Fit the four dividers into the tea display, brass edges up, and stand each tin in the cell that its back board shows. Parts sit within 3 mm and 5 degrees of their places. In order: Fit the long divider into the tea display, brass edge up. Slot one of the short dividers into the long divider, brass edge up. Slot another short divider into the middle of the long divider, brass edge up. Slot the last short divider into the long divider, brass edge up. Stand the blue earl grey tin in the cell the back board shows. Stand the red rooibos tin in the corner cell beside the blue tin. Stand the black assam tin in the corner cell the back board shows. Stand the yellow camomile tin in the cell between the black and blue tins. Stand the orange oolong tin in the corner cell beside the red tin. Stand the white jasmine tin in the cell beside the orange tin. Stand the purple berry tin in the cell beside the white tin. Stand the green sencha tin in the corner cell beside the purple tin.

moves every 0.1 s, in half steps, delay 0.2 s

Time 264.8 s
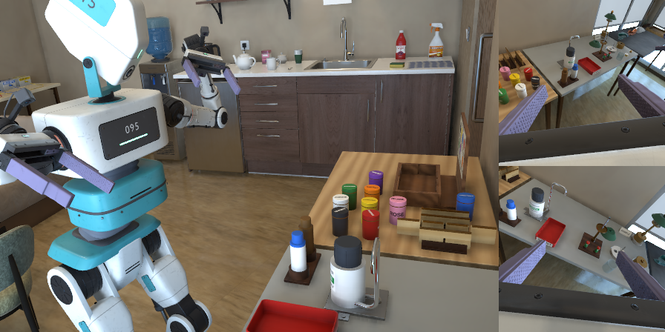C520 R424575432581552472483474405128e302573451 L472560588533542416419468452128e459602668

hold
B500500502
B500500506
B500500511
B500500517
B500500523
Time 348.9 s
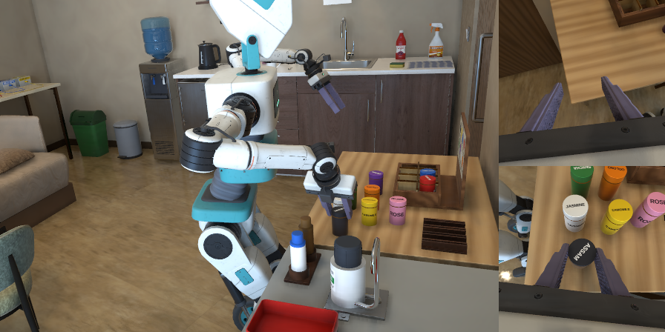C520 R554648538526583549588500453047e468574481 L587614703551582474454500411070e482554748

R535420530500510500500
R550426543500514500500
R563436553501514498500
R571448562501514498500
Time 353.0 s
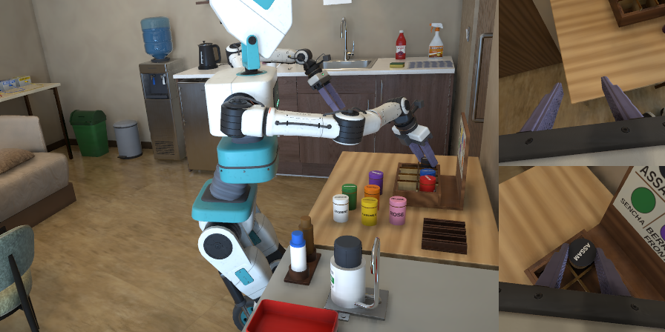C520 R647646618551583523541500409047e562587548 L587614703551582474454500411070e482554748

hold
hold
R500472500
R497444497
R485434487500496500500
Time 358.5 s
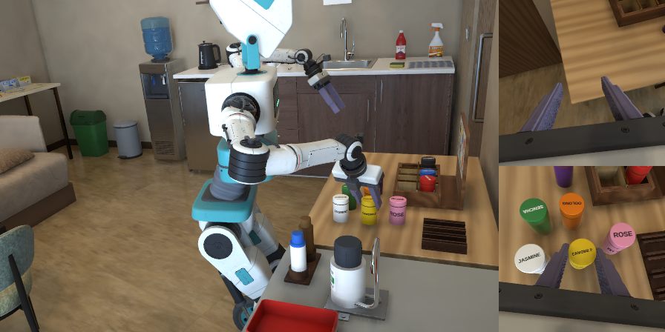C520 R579647551535583545579500439047e493582479 L587614703551582474454500411070e482554748

R517418552500506500500
R530424560500506500500e576486513
R542436566500506500500e592482522
R552446569500506500500
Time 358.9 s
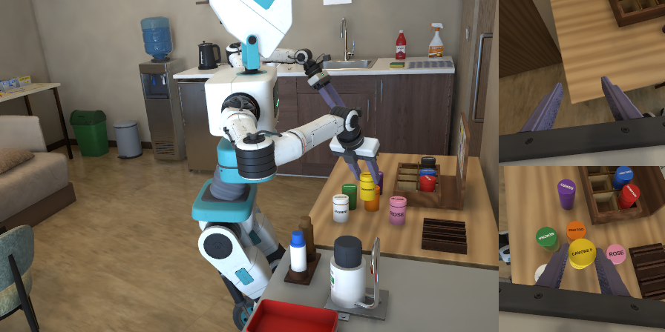C520 R580629559536583543577500436047e500580480 L587614703551582474454500411070e482554748

R560456569503506499500
R566466569503506499500
R571476568501506498500
R573482567501506498500
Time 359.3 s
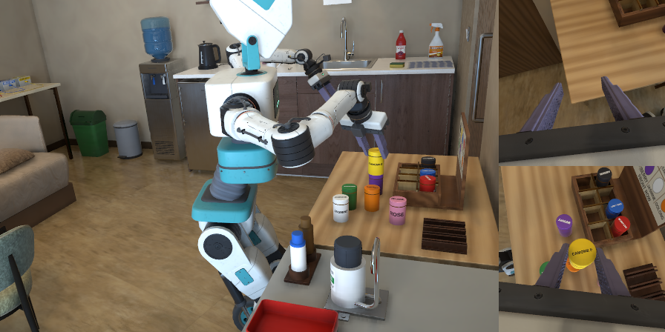C520 R591617574538583541574500432047e521577487 L587614703551582474454500411070e482555748

R576490566501506498500
R581498563501508498500
R584508560501508498500e560492569
R584516553501506498500
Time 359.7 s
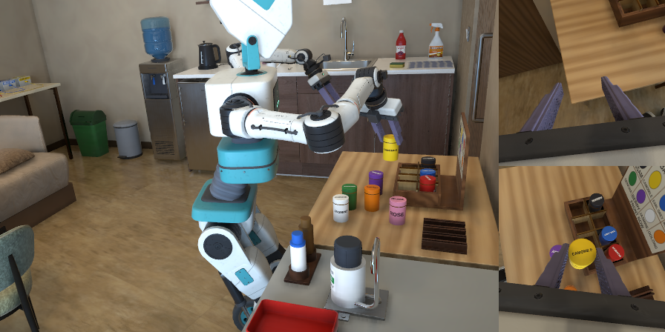C520 R607613589539583540570500429047e540574501 L587614703551582474454500411070e482555748

R584526547501506498500
R584538539501506498500
R580550525501506498500
R572556512501506498500
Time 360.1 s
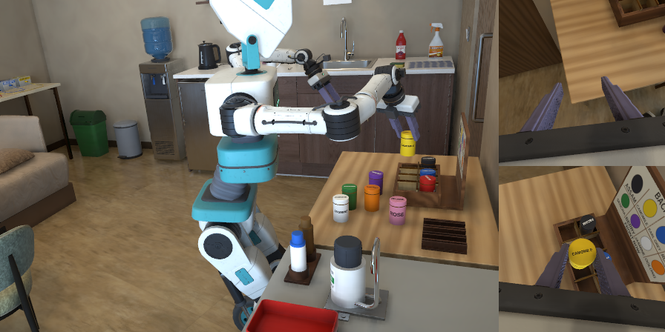C520 R625616602541583537567501426047e553574518 L587614703551582474454500411070e482554748

R551554497
R531544489499504497500
R514526490
R504508495501500498500
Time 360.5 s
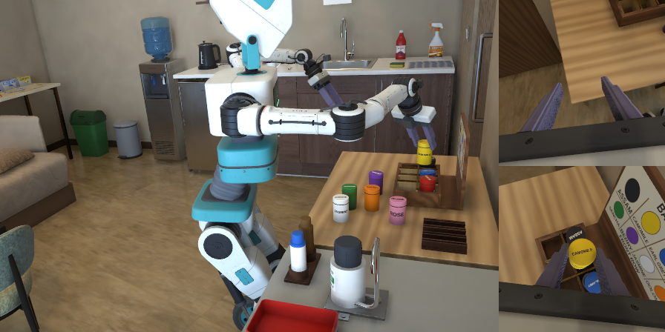C520 R640627606543583536564501423047e558579529 L587614703551582474454500411070e482554748

hold
R501500498
hold
R500504500
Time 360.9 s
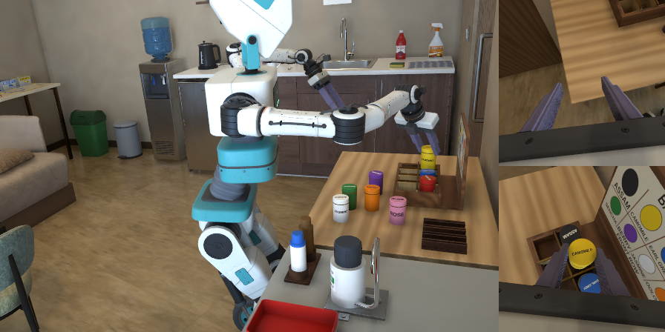C520 R642631604544583536563500422047e558581529 L587614703551582474454500411070e482554748

R500524500
R500546500
R500554500
R500554500
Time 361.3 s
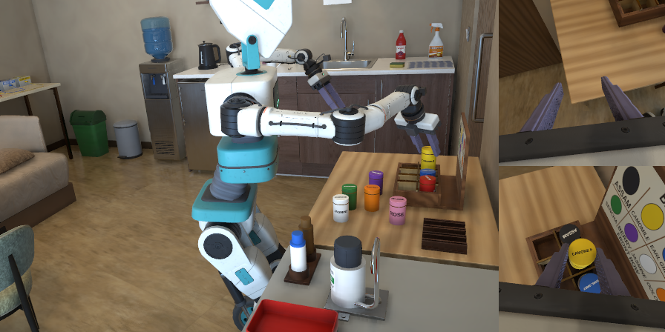C520 R642633604544583536563500422047e558582529 L587614703551582474454500411070e482554748

R500542500
R500530500
R500514500
R498506499500500500511
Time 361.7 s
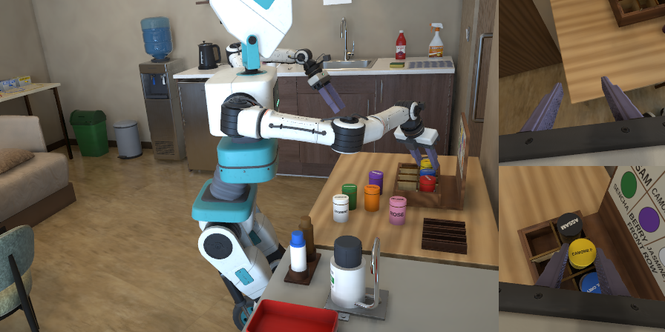C520 R642644605544583536563500423047e557587529 L587614703551582474454500411070e482554748

hold
hold
hold
hold
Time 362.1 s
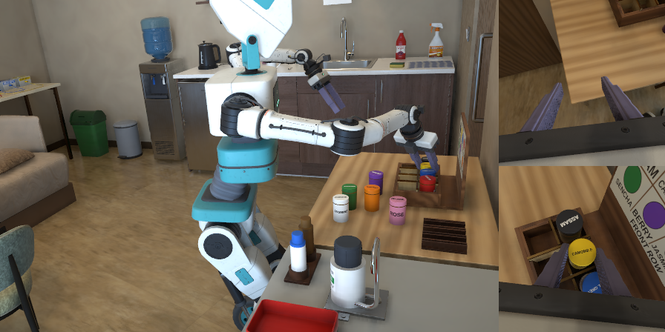C520 R642646604544582536563500422057e557589529 L587614703551582474454500411070e482554748

hold
R500470500 L517502478500504500500
R499440497500502500500 L534502452500508500500
R492428487500506500500 L533506427500510500500
R479426474500508500500 L525508405500510500500
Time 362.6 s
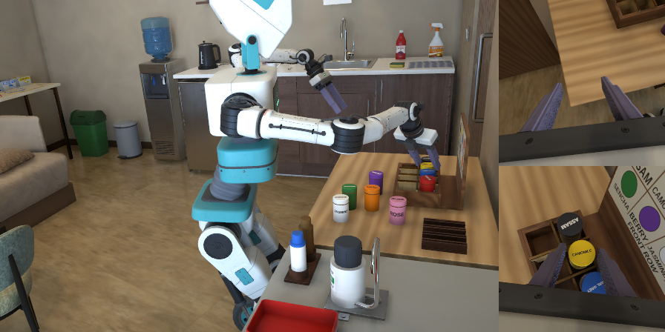C520 R642641604544582536563500422058e557587529 L589614700551582473452500412070e485555749

R464430455500508500500 L515508392500512500500
R450442438499510502500 L509508392500512500500
R440456429499510502500 L504508392499512497500
R435466425500510500500 L502508392499512497500e626614460
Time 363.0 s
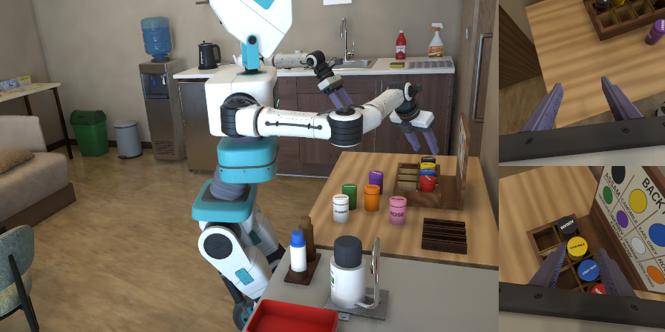C520 R636626597547582533558500419058e555580521 L594616679547582469445500417070e506567753

R432474422502510501500 L501510389500514500500
R431480418501510503500e434486429 L499512389500514500500
R431486418499510502500e427488431 L495514389500512500500
R431490420499510502503e425496439 L492514391500512500503
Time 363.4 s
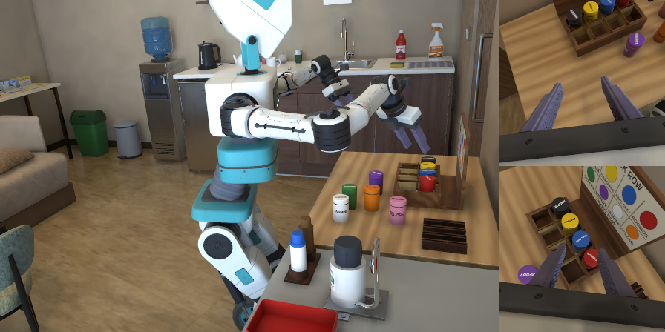C520 R622619580549582529551500414058e543576505 L595618655545582464437500422070e534591744

R431492420499510502500e419500443 L492514393498514499500
R431494418499510502500e412500447 L492516393498514499500
R431494418500510500500e406500454 L489516394500512500500
R431496418500510500500e399500460 L487516393500512500500
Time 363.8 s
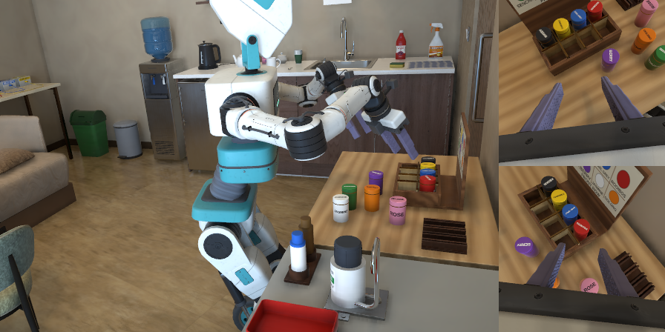C520 R606616562552582525544500410061e526575490 L594621631541582460430500429070e555601726

R431498420501510503500 L485520393498512499500
R431498420501510503500 L482524396498512499500
R431500418499510502500 L482526398498514499500
R431500418499510502500 L479528399498514499500
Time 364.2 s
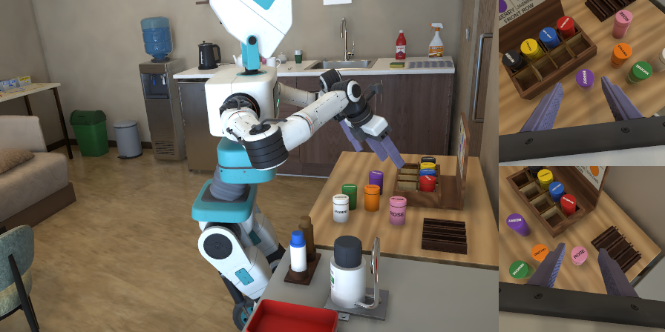C520 R591615543554582521537500407061e503575481 L591626607537582456424500435072e567606705

R431500418500510500500 L475536404498512499500
R433498418500510500500 L472540414498512499500
R433498420499510502500 L474540437498510499500
R437498426499510502500e406506525 L478534462498506499500
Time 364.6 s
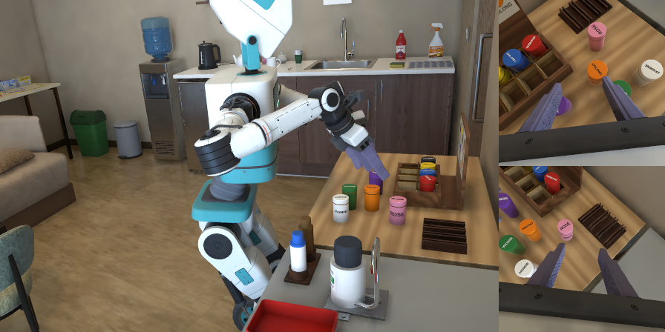C520 R576615525555582517529500404061e477576479 L586633585533582452418500443073e570609687

R449498442500508500500e430510524 L486520483
R463496457500506500500e452508521 L495506496
R481498475e477502512
Re497502503
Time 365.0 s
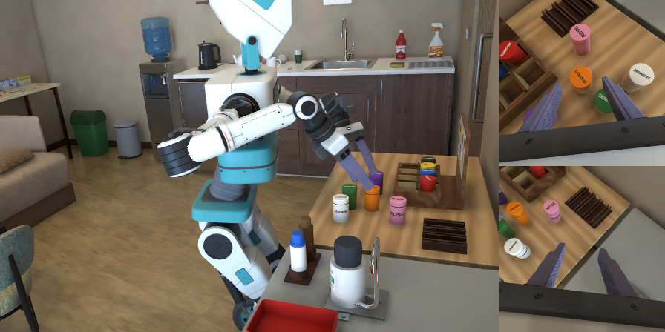C520 R563614510557581513523500403061e456577485 L582639577531581451416500446073e570613680

hold
hold
L508516494
L514530488
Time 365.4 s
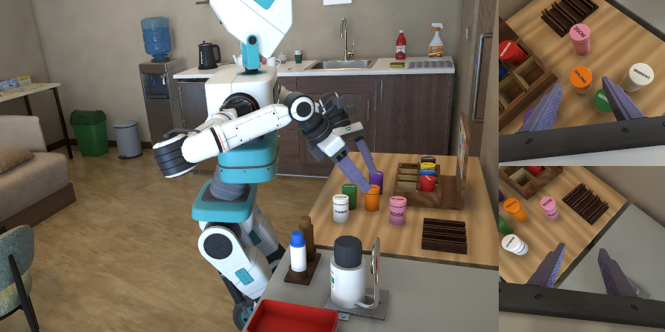C520 R562614508556582513522500402061e452578486 L582639578531581451416500446073e569613680

L516534482
L515534479
L512530481
L509524484
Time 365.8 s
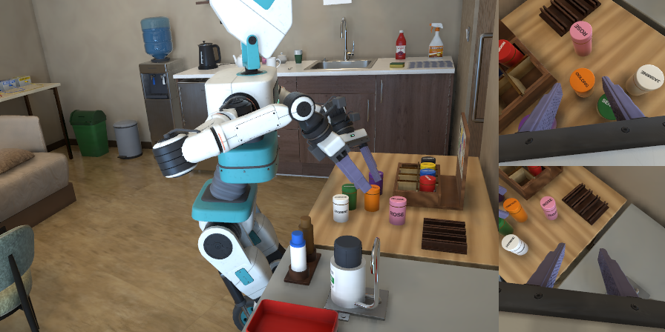C520 R562614508556582513522500402061e453578486 L585645575531581451416500446073e568614679

L504514493
L501504498
hold
hold
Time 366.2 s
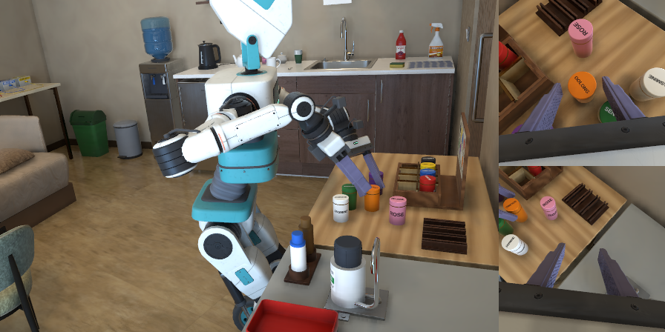C520 R562614508556582513522500402061e453578486 L587649572531581451416500446073e567616677

L500500500500502500463
hold
hold
hold
hold
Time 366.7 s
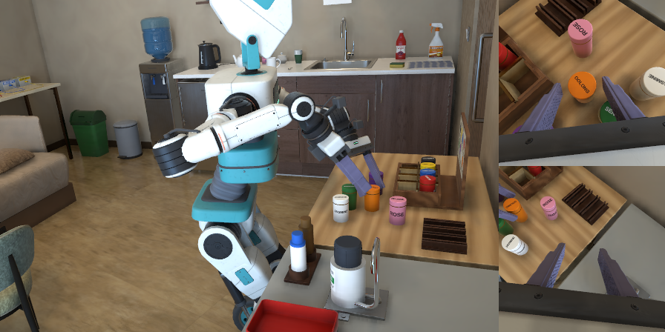C520 R562614508556582513522500402061e453578486 L587649572531581450415500447073e567616677

hold
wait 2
L502486501500498500500
L504460501
L516436503500496500500
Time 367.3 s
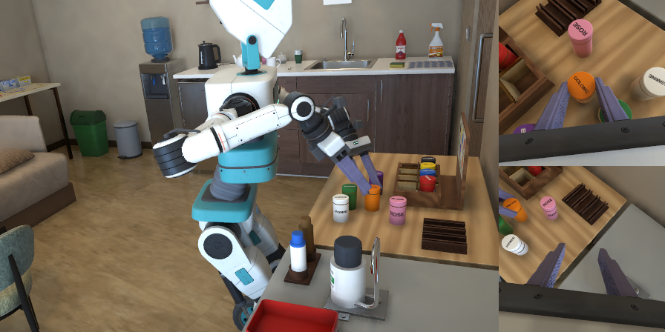C520 R562614508556582513522500402061e453578486 L587649572531581450415500447046e568616677

L537426509500494500500
L557432518500492500500
L575444521500492500500
L587462525500492500500
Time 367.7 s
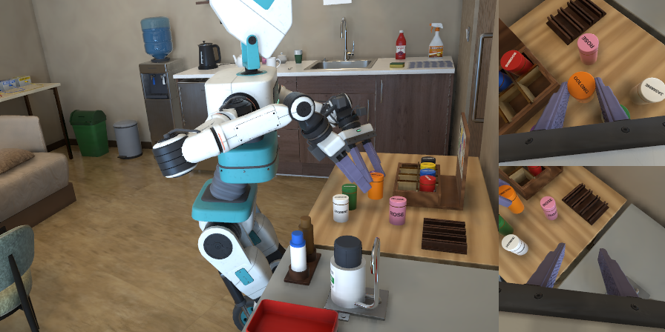C520 R562614508556582513522500402061e453578486 L591637573532581451417500444046e571610676

L590480526501492498500
L579498523501492498500
L556512515499494497500
L532514510499496497500
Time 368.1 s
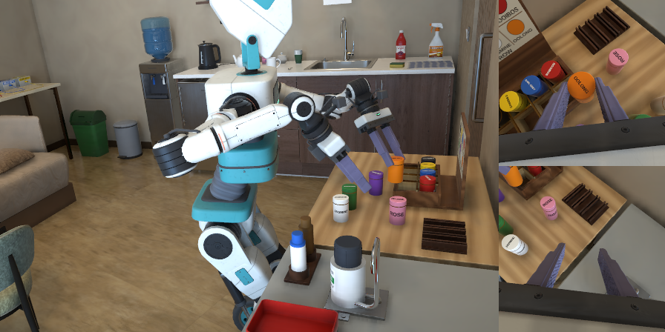C520 R562614508556582513522500402061e453578486 L609628578535582454420500439046e574603678

L513508504
hold
hold
hold
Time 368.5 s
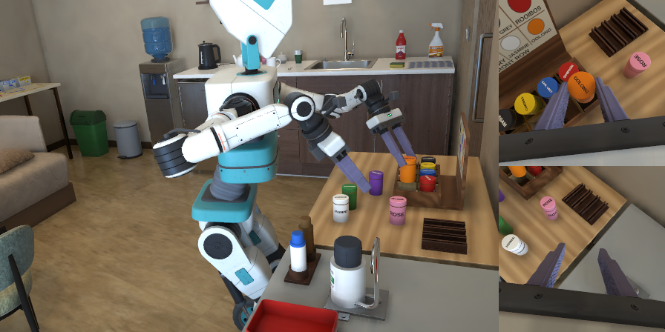C520 R562614508556582513522500402061e453578486 L617631581537581454422500437046e574603679

hold
L498524499
L498548499
L500556500
L500554500
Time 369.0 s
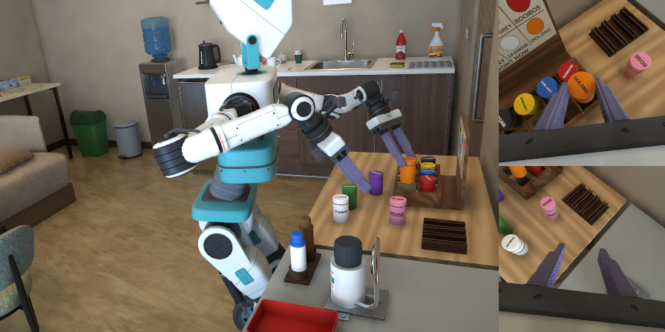C520 R562614508556582513522500402061e453578486 L617633581537581455422500437046e573604679

L500542500
L500528500
L499516502
L500506500499500502511
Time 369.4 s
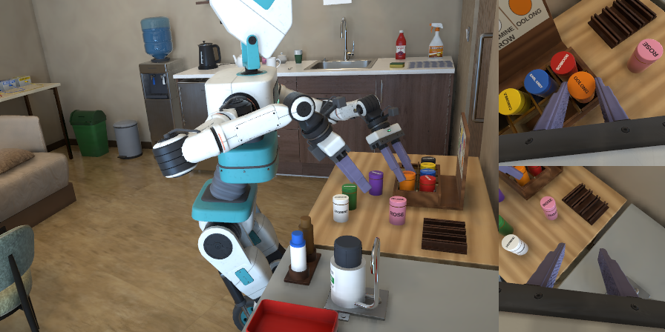C520 R562614508556582513522500402061e453578486 L617644581537581454422500437046e571610681

L500500500
hold
hold
hold
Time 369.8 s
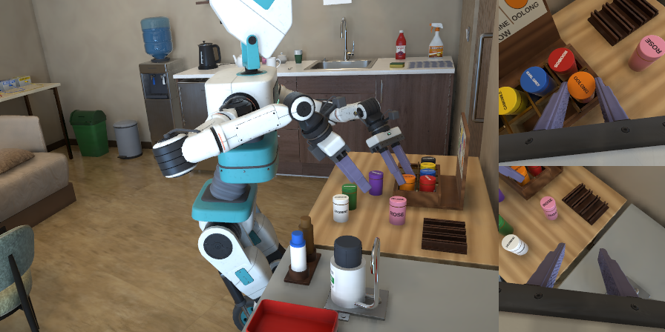C520 R562614508556582513522500402061e453578486 L617646581536581454422499437046e570611681

hold
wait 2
L500472500
L500448500500502500500
L491446495500514500500
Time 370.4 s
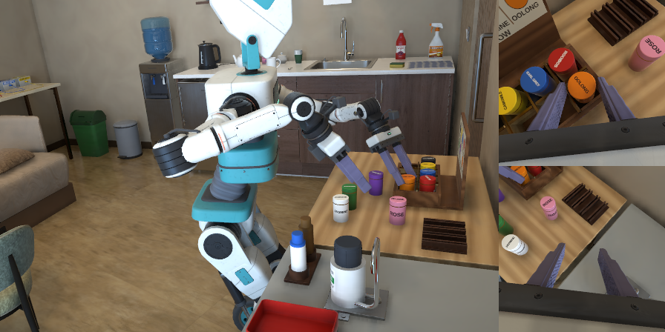C520 R562614508556582513522500402061e453578486 L617646581536581454422499437057e570611681

L483458493502528501504
L473468492500534500500
L462474488500536500506
L454480486500536500500
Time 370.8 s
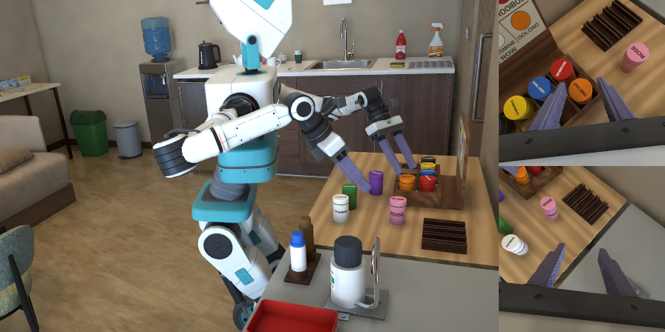C520 R562614508556582513522500402061e453578486 L615635580531581451416500446057e573605681

L450486484500536500500
L446492485500536500500
L442494484500536500505
L440498483500536500500
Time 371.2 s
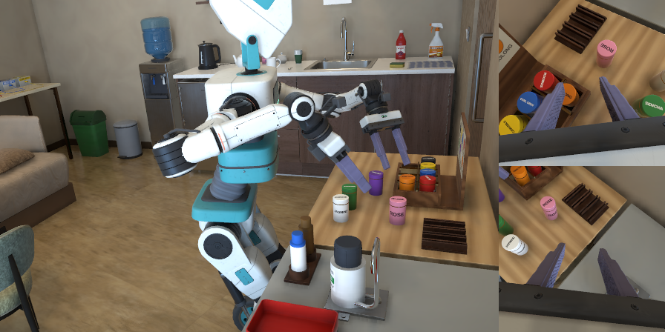C520 R562614508556582513522500402061e453578486 L605631577517581444404500471063e573603682

L438500483502538501503
L434504484502538501500e498510480
L432506483499536502500
L428510482499536502500
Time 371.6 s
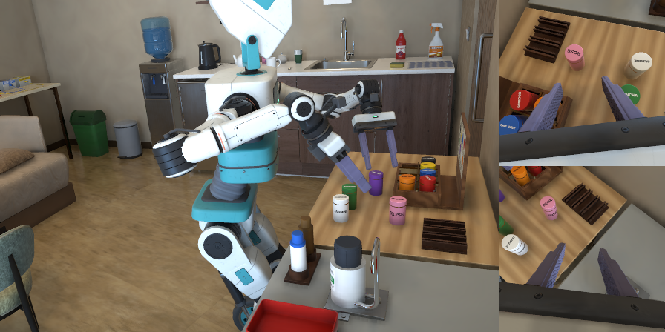C520 R562614508556582513522500402061e453578486 L592630573501582442400500499071e574603680

L425514479500536500500
L419520477500534500500
L419524477500532500500
L437528480500526500500
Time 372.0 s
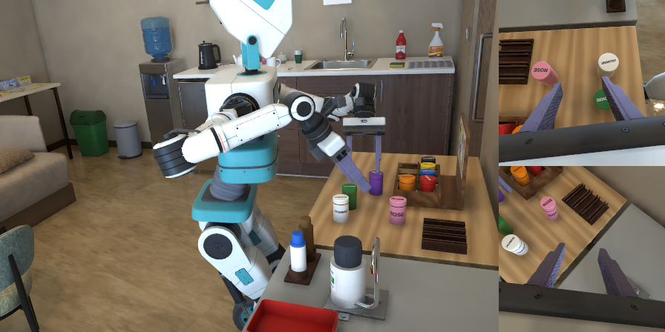C520 R562614508556582513522500402061e453578486 L576632569485582444404500527071e573606675

L457528482500518500500
L478518491500510500500
hold
hold
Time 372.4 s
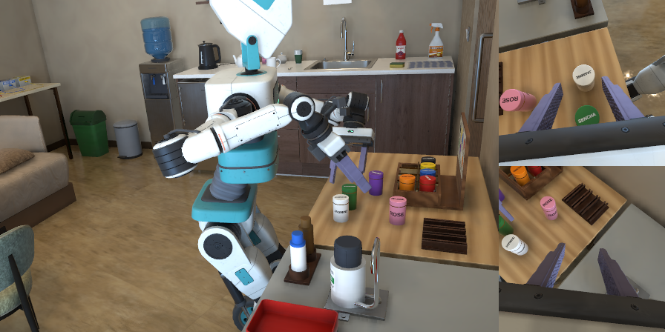C520 R562614508556582513522500402061e453578486 L562638564474582449411500545071e571609669

hold
hold
L496522486
L491542474
L488546471
